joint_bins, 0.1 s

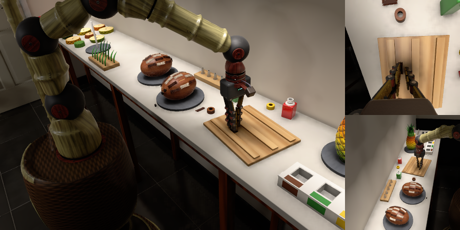R joints 24 -3 60 66 0 57 -115, 553 -235 891, 0 0 -100, 100 1 0, 13. Torso joints 119. Base. Camera 40 -921 1510, 31 77 -55, 89 -44 -11

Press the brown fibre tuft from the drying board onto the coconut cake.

128 128 128 128 128 128 128 16 128 128 128 128
